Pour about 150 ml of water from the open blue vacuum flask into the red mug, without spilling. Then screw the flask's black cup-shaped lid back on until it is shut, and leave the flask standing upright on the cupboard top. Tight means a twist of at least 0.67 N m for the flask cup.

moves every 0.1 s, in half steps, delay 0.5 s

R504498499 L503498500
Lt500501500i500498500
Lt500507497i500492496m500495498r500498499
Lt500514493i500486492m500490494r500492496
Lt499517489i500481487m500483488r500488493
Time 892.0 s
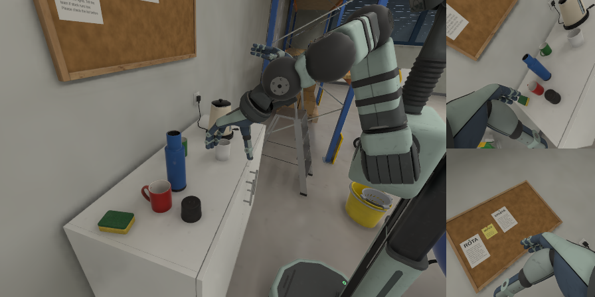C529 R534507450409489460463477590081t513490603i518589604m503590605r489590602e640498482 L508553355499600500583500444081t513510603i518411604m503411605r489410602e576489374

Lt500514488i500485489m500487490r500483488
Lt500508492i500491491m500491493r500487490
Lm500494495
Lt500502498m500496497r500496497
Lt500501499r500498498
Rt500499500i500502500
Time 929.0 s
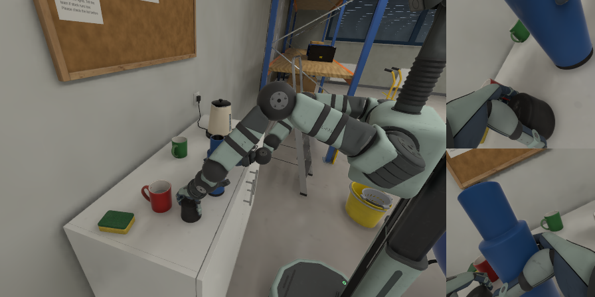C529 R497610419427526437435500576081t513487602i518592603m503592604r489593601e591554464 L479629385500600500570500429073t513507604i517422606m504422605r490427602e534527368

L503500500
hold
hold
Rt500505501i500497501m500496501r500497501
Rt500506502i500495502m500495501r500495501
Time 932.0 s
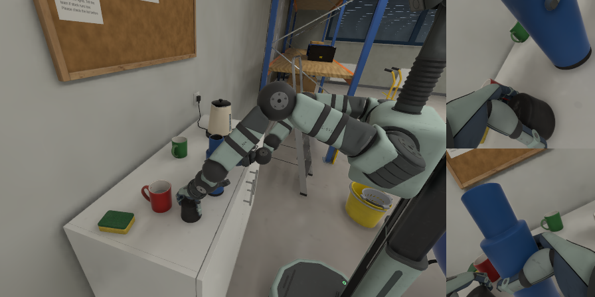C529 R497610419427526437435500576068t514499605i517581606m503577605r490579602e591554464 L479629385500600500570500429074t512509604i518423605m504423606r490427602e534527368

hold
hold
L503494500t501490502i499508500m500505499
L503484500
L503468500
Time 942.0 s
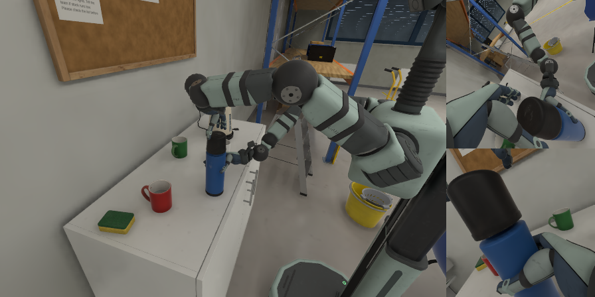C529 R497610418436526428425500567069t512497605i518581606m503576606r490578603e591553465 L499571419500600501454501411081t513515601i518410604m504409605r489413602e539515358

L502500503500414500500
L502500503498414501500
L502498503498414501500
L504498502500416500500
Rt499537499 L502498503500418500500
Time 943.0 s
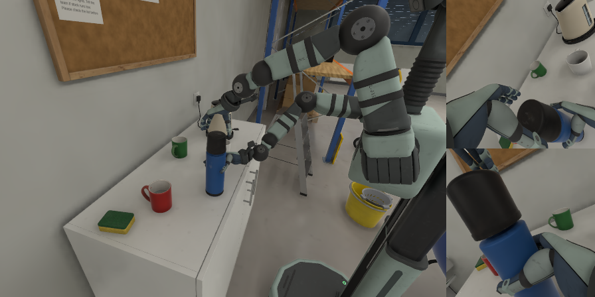C529 R497610418436526428425500566069t512497605i518581606m504576606r490578603e591554465 L499571420500600500587500451081t513511603i518411604m504409605r489410602e573489372

L502518499498476501500e476516512
L502524499500492500500
L502516499
hold
hold
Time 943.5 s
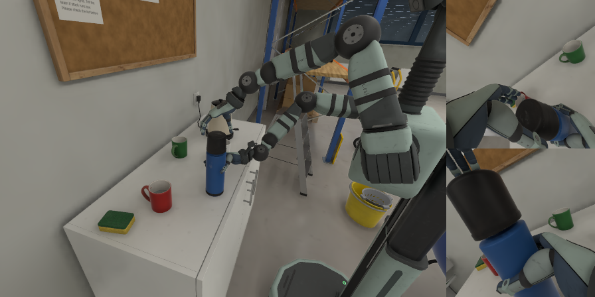C529 R497610418436526428425500567069t513497605i518581606m504576606r490578603e591554465 L499572420500600500599500511081t513511603i518411604m504409605r489410602e579493385

Rt500537499m499484498
L503500498t500493501m500502500r500501500
L503512493t500489501i500502501m500505500r500504500
L502520489r500506500
L501516492t499492500i500502501m500505500r500506500
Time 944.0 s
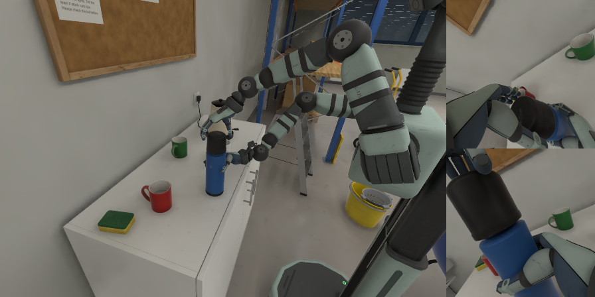C529 R497610418436526428425500567069t513497605i518581606m504576606r490578603e591554465 L499575420500600501598500518081t513511603i518411604m504409605r489410602e575495386

Lt499498501i500502501m500506501r500506500
Li500504501m500506501r500506500
L502500499498502501500i500502500m500505500r500506500
L502500499498516501500t500499500m500504500r500506500
L503500500500532500500t500494501i500501501m500500499r500500501
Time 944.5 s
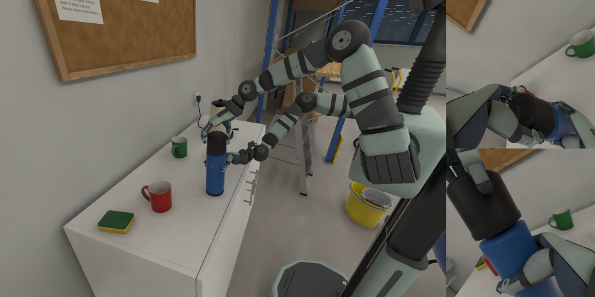C529 R497610418436525428425500566069t513497605i518581606m503576606r490578603e591554465 L499578418500600500598500518076t513501604i518412604m504414605r489414602e574495386

L503500500500544500500t500485501i500507502m500502500
L503500500501552502500t500477500i500512503m500505500r500498500
L501500502501558502500t501477499i500513502m500507500
L501500502500564500500m500508500r500501500
L501500502500568500500
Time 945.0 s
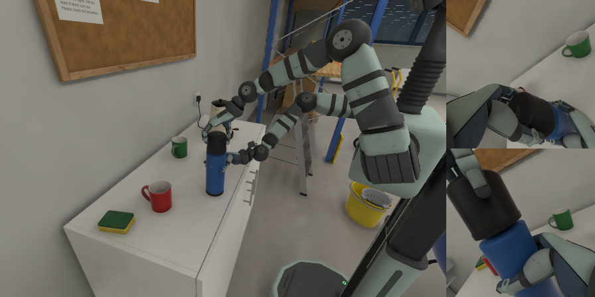C529 R497610418436525428425500566069t513497605i518581606m503576606r490578603e591554465 L499578418500600500600500509072t513502604i518415605m503419605r489423602e574495385

L501500502501574502500i499509502
L503500500501576502500t502478499
L503500500501578502500
L503500500501578502500
L501500502501578502500
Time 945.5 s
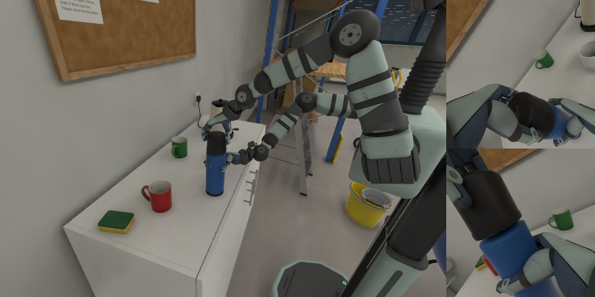C529 R497610418436525428425500567069t513497605i518581606m503576606r490578603e591554465 L499579418501600500590499456068t512499605i518418606m503419605r489422602e570491374

L502500503501576502500
L504500502500574500500
L504500502502570499500
L504500502503566500500
L504500502501560502500
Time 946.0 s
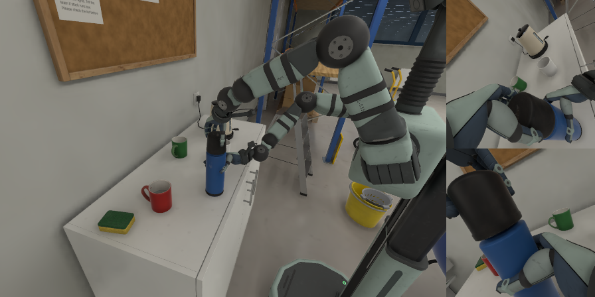C529 R497610418436526428425500567069t513497605i518581606m503576606r490578603e591554465 L499579418500600500538500407069t512499604i517416606m503420605r489422602e558495360

L504500502500556500500
L503500500502546499500
L503500500502536499500
L503500500500520500500
hold
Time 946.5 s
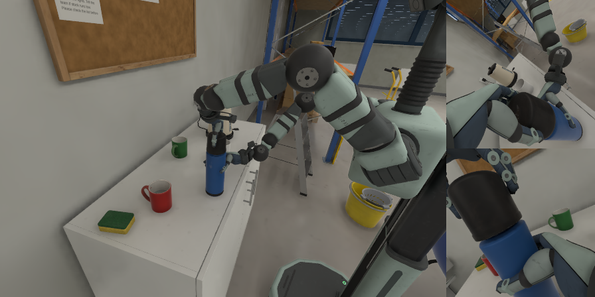C529 R497610418436526428425500567069t513497605i518581606m503576606r490578603e591554465 L499579419500600500471500404069t513500604i517417606m503420605r489422602e545507358

hold
Lt500483500i499508501m501504500
L504498502t500494501i500503501m500502500
Lt500501500i500499500m500499500
L506496501r500499500
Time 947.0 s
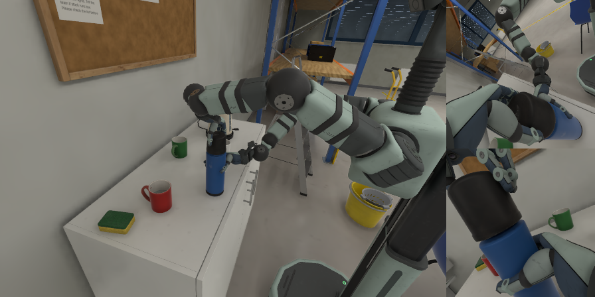C529 R497610419436526428425500567069t513497605i518581606m503576606r490578603e591554465 L499579419500600499441499419069t513499604i518416606m503420605r489422602e537519360

Rt498537499i499485502m501484498r500490501 L504492499i500501500m500499500r500498500
L503486500t500499500i500501500m500498500
L503476500t500502500i500498499m500496500r500496500
L504466499501498502500t500507499i500492496m500493500r500492500
L506462501500482500500t500510498i500485493m500493500r500492500
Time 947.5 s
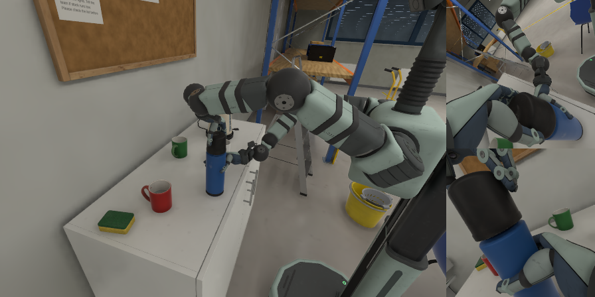C529 R497610418436526428425500567069t513497605i518581606m503576606r490578603e591554465 L499579419500600500441500419073t513502604i518414605m503419605r489422602e537519360

L507472503499462498500t500507499i500490495r500492499
L506484505500446500500t500502500i500496498
L506494505500436500500
L505498504500426500500i500501500
L502500503500420500500
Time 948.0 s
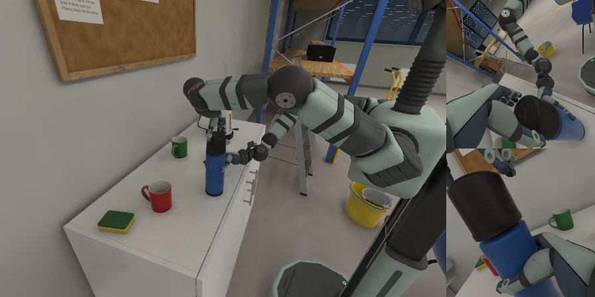C529 R497610418436526428425500567069t513497605i518582606m504576606r490578603e591553465 L499574419500600500443500418081t513507604i518413605m503414606r489415603e538517359

L502500503498414501500i500499500
L503498500498410501500i500499500
L503498500500408500500
L502500503500408500500
L501500502497408500500
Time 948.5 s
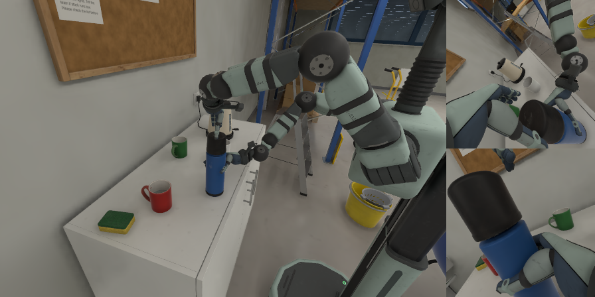C529 R497610418436526428425500566069t513497605i518582606m504576606r490578603e591554465 L499571419500600500500500400081t513511603i517411604m503411605r489409602e550502357

L501498502499408498500
L501500502500412500500
L501500502500418500500
L502500499500422500500
L502500499498430501500
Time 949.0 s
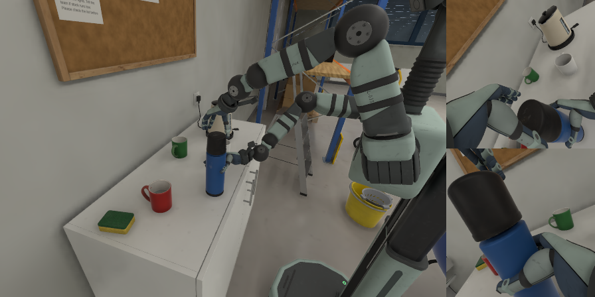C529 R497610418436526428425500566069t513497605i518582606m504576606r490578603e591554465 L499571419500600500577500436081t513511603i517411604m503411605r489409602e567490365

L500506500498442501500e490528544
L500512500500454500500e475528527
L502520499500474500500e477522516
L503524498500492500500
L503514498
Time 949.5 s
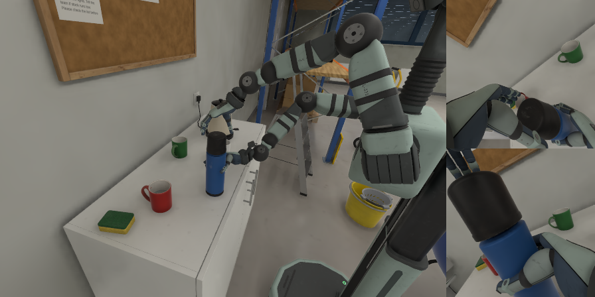C529 R497610418436526428425500566069t513497605i518582606m504576606r490578603e591554465 L499571419500600500599500510081t513511603i517411604m503411605r489409602e578492382

L502504499
hold
hold
hold
hold
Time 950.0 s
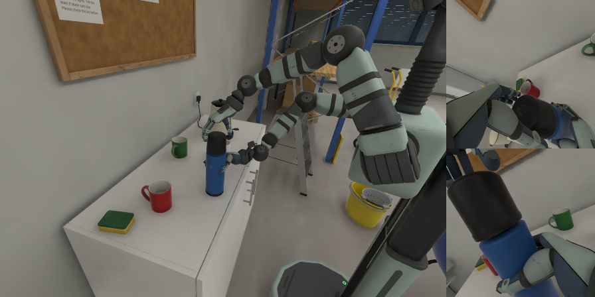C529 R497610418436526428425500566069t513497605i518582606m504576606r490578603e591554465 L499576419500600500593500538081t513511603i517411604m503411605r489409602e574497389

L502512496t500497501i500503501m501503500r500503500
L501522492t500495501i500505501m501505500r500505500
L501516494t500496501i500505501
Lt500497501i500499500m500505500r500506500
Lm500505500r500506500
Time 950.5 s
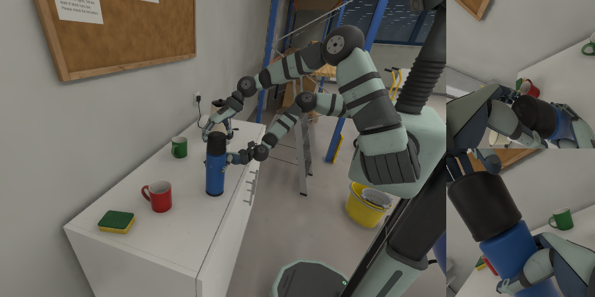C529 R497610418436526428425500566069t513497605i518582606m504576606r490578603e591554465 L499576419500600500593500537081t513511603i517411604m503411605r489409602e574497389

Lr500506500
Lm500505500r500506500
L502504499499502498500t500499500m500505500r500506500
L502504499499516498500m500505500r500506500
L502504499502534499500t500490502i500504501m500502500r500499500
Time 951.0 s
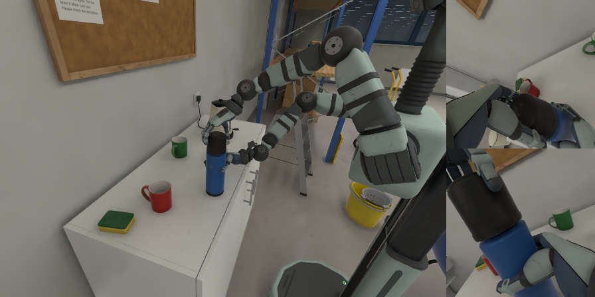C529 R497610418436526428425500566069t513497605i518582606m504576606r490578603e591554465 L498578418499600500593501537080t513508604i517415605m504417605r489416602e573498389

L503504498502548499500t500472503i500515503m500506500
L504502499500558500500t501455498i500524503m500512499
L506504501500566500500t501452495i499527502m500514498
Rt500537499i500485502m499484498r500491500 L504504499500572500500m500515498
L504504499500576500500t502456495
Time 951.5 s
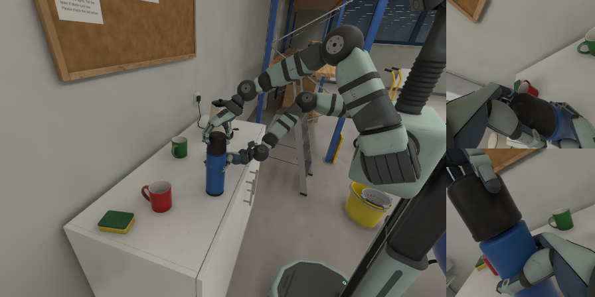C529 R497610418436526428425500566069t513497605i518582606m504576606r490578603e591554465 L498578418500600500596500529077t513507604i517413605m503422605r489425602e573497389

L504504499500578500500
L504504499500580500500
L504504499500580500500
L504504499500578500500
L506504501500576500500
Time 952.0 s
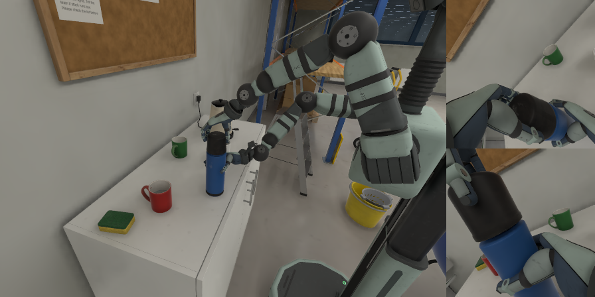C529 R497610418436526428425500567069t513497605i518582606m504576606r490579603e591554465 L499579419500600500595500470069t512501605i518416606m503422605r489422602e570492375

L504504502500570500500
L504504502500562500500
L504504499500554500500
Rr501490500 L506504501500544500500
L507504500502528499500t494455495m503512499
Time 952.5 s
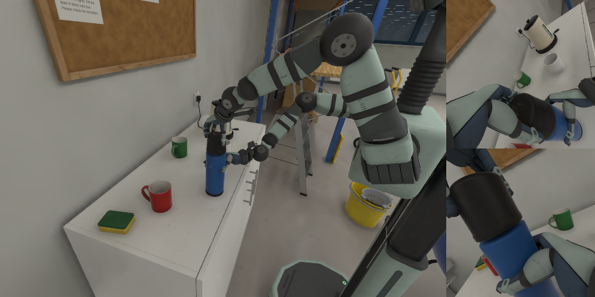C529 R497610418436526428425500567069t513497605i518582606m504576606r490579603e591554465 L499579419500600500550500414069t512501605i518416606m502422605r489422602e559494360

Lt489455495
R503502500499494498500 L509504499500510500500t486455495
Rt497537499r500489501 Lt485455494i504526502
R502502499 Lt484455494
L506504498502506499500t489464498i502519503m502509499
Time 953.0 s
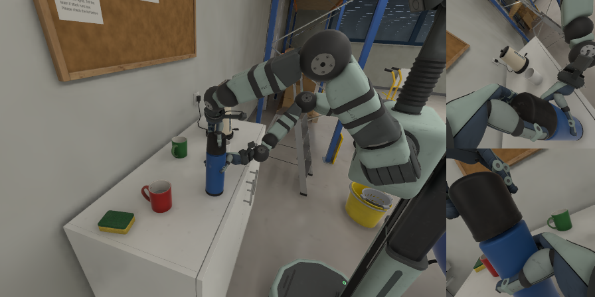C529 R497610419434526429427499568069t514497605i518581606m503576606r490579603e591554465 L498579419500600500506500400068t523501605i514417606m501425605r489422602e550501357

L508504497500502497500t495489502i501506502m501503500
L509504499499498498500t501500500i500499500m500499500
L507504500500496500500t501500500r500499500
L506504501502496499500t500499500i501500500r500498500
Rt497537499i500486502r500490500 L506504501502498499500t499500500i501500500m501499500r500498500
